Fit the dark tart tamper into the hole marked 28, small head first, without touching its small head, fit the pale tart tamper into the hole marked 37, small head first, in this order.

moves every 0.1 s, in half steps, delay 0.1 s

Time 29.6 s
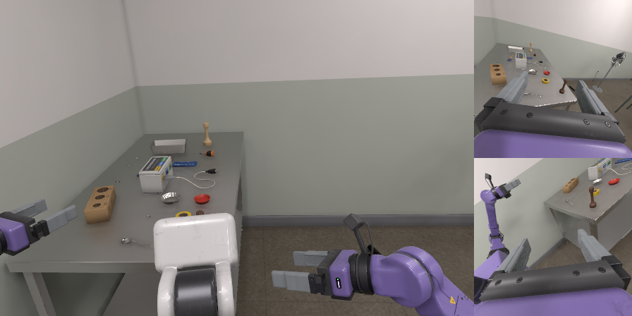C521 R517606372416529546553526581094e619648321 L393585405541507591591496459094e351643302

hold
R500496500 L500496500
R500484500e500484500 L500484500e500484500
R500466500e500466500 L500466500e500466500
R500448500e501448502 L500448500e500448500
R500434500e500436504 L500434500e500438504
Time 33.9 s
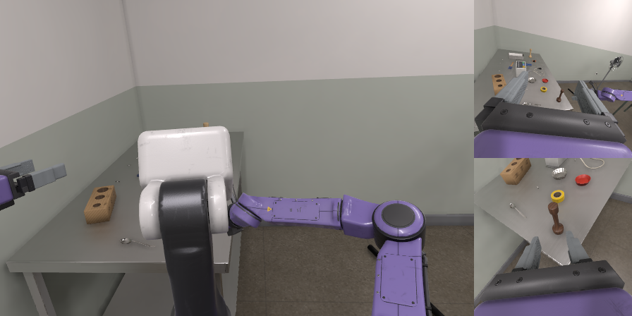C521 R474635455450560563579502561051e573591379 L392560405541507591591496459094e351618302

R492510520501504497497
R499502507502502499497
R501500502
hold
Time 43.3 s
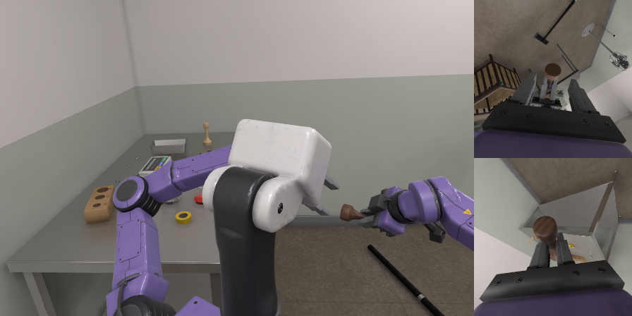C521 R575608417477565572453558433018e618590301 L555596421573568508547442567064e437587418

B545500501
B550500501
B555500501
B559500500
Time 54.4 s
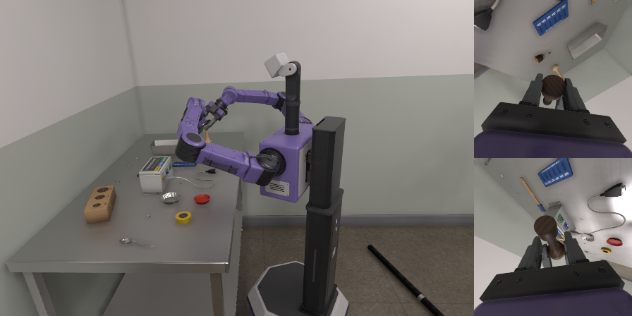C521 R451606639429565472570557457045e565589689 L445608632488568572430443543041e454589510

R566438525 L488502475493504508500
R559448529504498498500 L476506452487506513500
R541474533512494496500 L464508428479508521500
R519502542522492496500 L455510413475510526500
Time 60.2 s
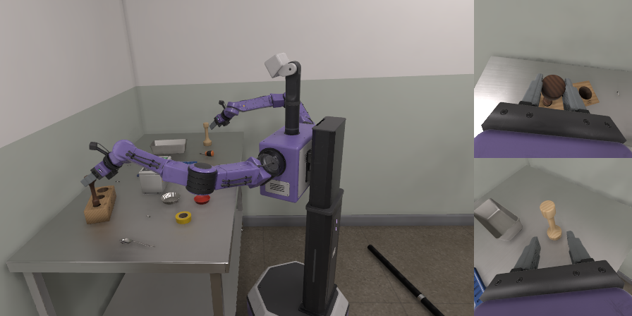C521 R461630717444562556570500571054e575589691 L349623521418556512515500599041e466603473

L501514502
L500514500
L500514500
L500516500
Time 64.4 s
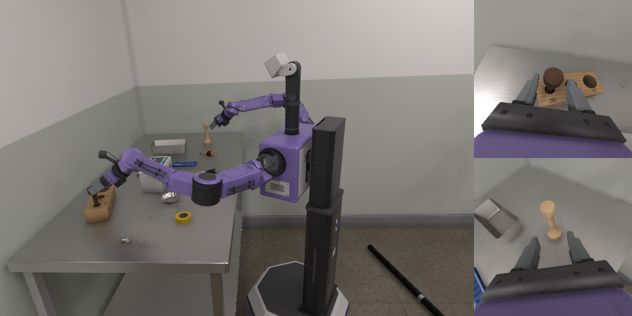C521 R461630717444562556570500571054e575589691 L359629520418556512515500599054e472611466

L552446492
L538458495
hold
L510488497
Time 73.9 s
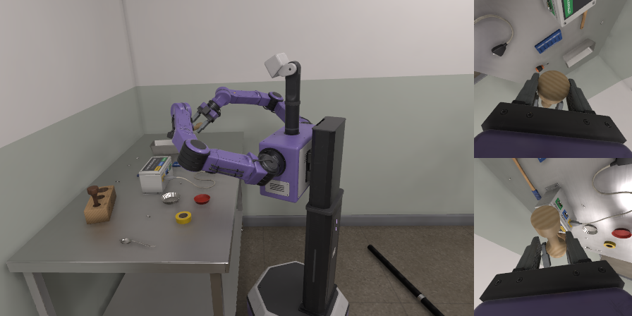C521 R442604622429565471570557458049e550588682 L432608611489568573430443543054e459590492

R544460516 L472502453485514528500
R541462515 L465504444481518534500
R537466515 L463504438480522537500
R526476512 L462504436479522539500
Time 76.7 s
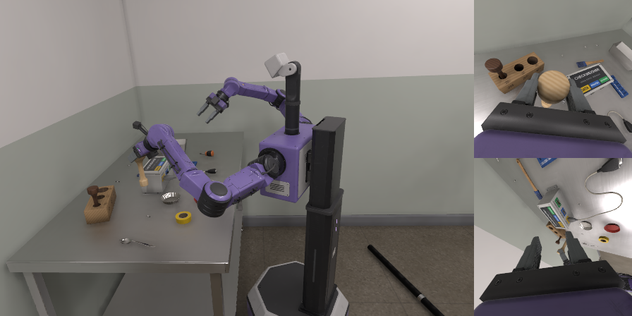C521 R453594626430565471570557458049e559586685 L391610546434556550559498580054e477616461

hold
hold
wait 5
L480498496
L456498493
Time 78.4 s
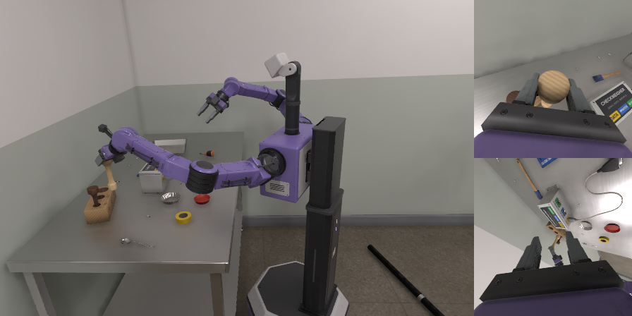C521 R453594626430565471570557458049e559586685 L358611541435556551561499579054e467602473

L428520489
L458528492
L480530496
L495528498
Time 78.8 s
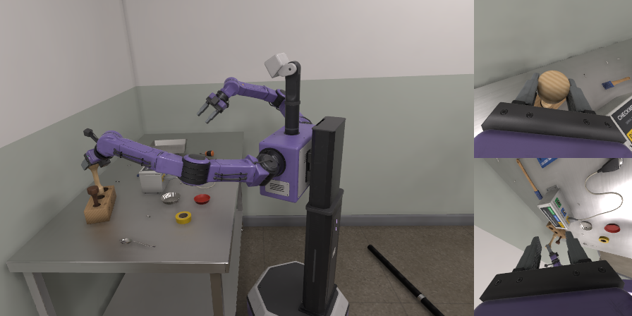C521 R453594626430565471570557458049e559586685 L346614539434556550561500580054e460599483

L499520498
hold
hold
hold
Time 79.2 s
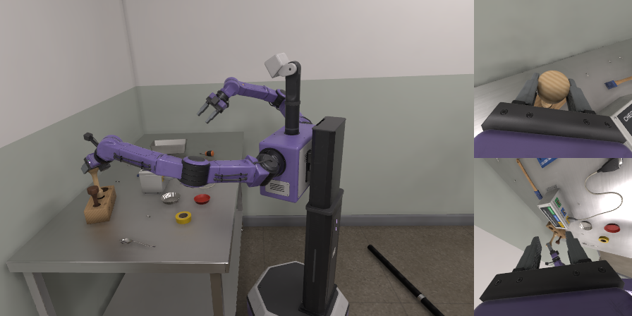C521 R453594626430565471570557458049e559586685 L346617539434555550560500580054e460601482

hold
L501500502
L502504504
L502510504
L502512504
L501514502
L501514502
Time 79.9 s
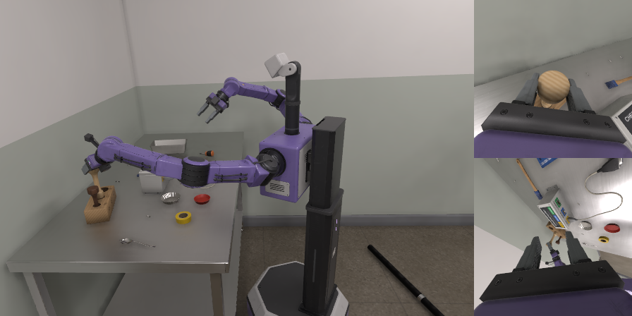C521 R453594626430565471570557458049e558586685 L346619540434556550560500580054e460601482

L500514500
L500514500
L502514499
L502514499
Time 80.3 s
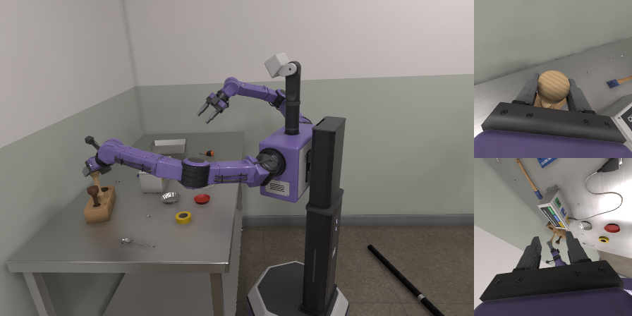C521 R453594626430565471570557458049e558586685 L346621540434555550560500580054e460602482

L502514499
L500514500
L500514500
L500514500
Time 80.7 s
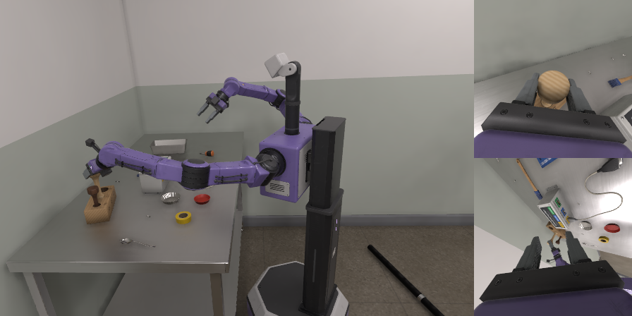C521 R453594626430565471570557458049e559586685 L346624540434556550560500580054e460603481

L501514502
L503514501
L503514501
L500514500
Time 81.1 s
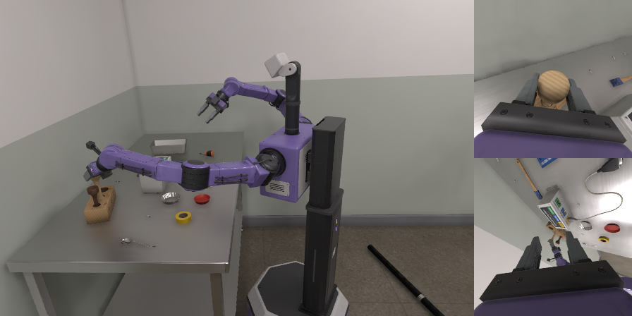C521 R453594626430565471570557458049e559586685 L346626540434556550560500580054e460604481

L500514500
L500514500
L502514499
L502514499
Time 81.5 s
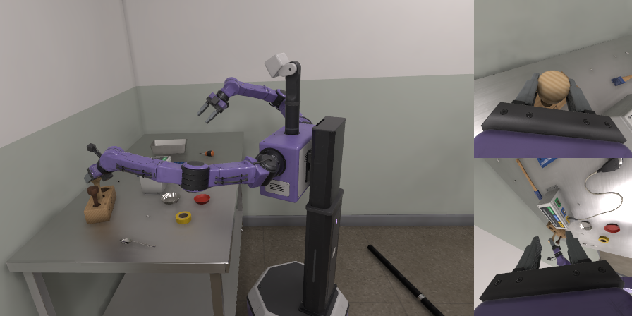C521 R453594626430565471570557458049e559586685 L346629540434556550560500580054e460604481

L500510500
L500506500
hold
hold
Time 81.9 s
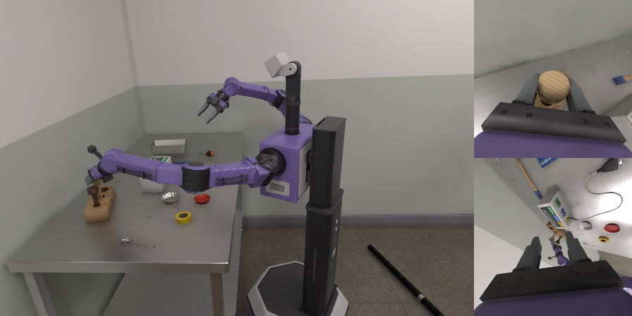C521 R453594626430565471570557458049e558586685 L346630540433555550560500580054e460605480

R500500500 L498502501500500500500
hold
hold
hold
L500500500
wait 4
L500500500500500500513
hold
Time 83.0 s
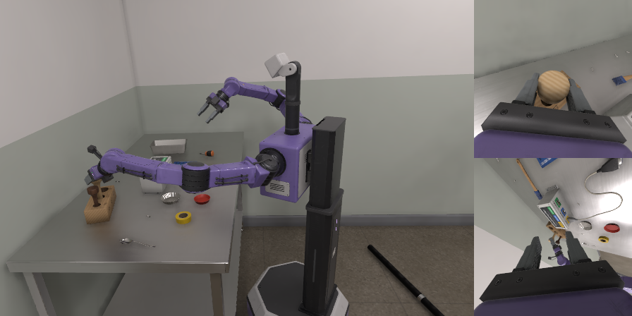C521 R453594626430565471570557458049e559586685 L346630540434555550560500580054e460605480

hold
hold
L507496496
L518488487
L534474474
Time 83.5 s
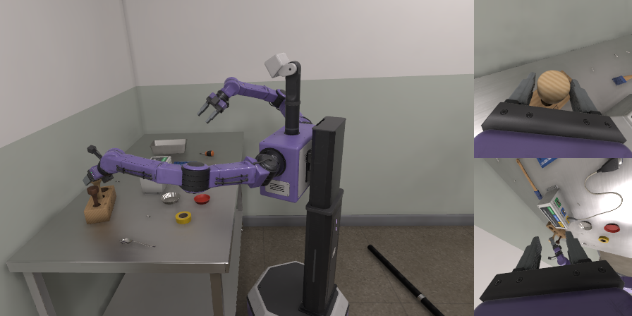C521 R453594626430565471570557458049e559586685 L346630540434555550560500580067e460605480

L550456462500500500503
L558438455500500500513
L560422455
L557414458500500500510
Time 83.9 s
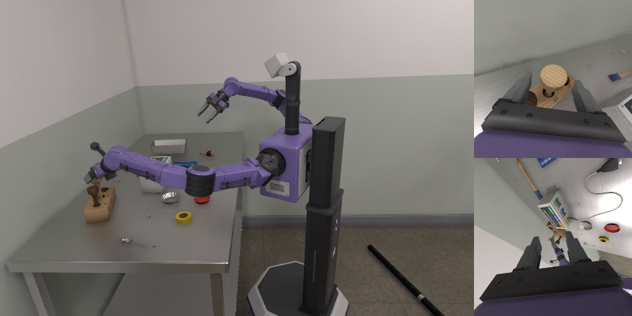C521 R453594626430565471570557458049e559586685 L353624534433555550560500580080e465606473

L553414463
L545424469499500498504
L535440476
L521458483
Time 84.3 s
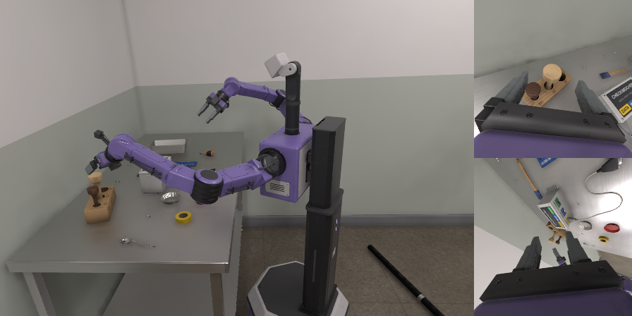C521 R453594626430565471570557458049e559586685 L362611528433555550560500580094e471608467

L512478492
hold
hold
hold
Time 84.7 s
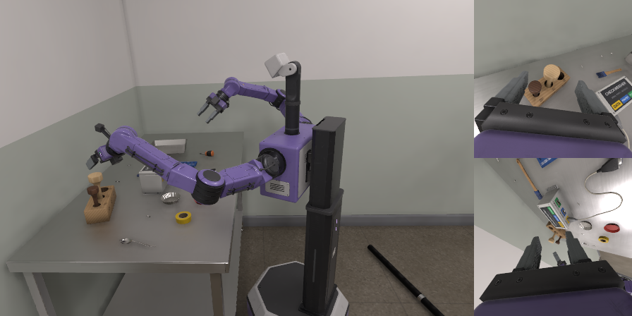C521 R453594626430565471570557458049e559586685 L364606526433555550560500580094e471607467

hold
hold
hold
hold
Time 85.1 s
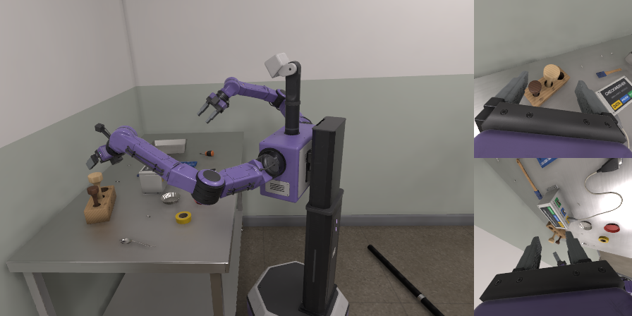C521 R453594626430565471570557458049e559586685 L364605526434556550560500580094e471607467

hold
hold
hold
hold
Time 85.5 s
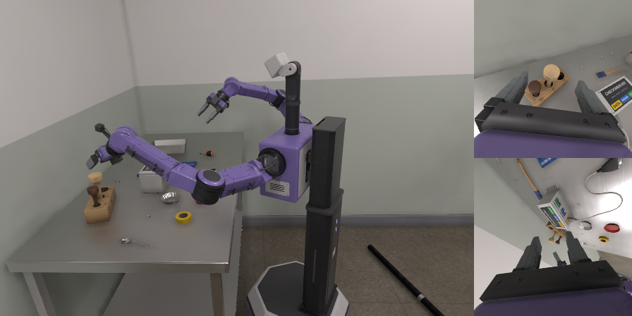C521 R453594626430565471570557458049e559586685 L364605526434556550560500580094e471607467

done
